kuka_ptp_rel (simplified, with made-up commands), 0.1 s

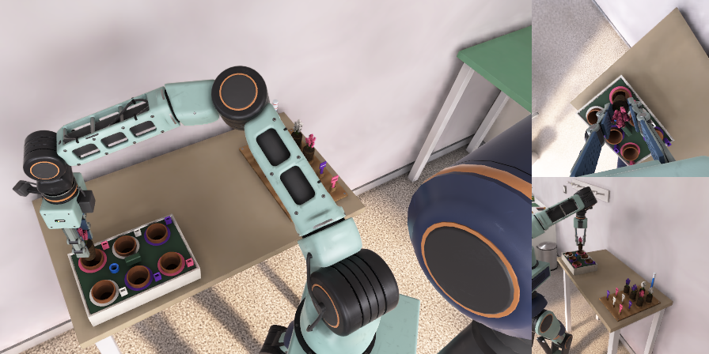R joints -136 -64 -112 87 -61 71 11, 589 -51 135, 0 0 -100, 37 -93 0, 33. Torso joints 389. Base. Camera 117 355 1018, 13 -63 -77, -96 -28 7

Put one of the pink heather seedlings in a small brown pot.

PTP_REL {A1 -0.43, A2 -0.33, A3 -0.50, A4 -0.14, A5 -0.42, A6 0.04, A7 -0.26}
GRIP(33.2)
